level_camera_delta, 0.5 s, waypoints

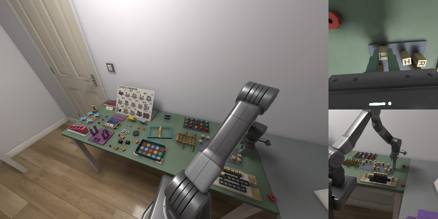R 558 712 452, 0 100 0, -40 0 -92, 17. Base. Camera 751, 0 60 80, 100 0 0

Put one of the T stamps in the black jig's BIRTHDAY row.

R500470500500499500483 B500500500
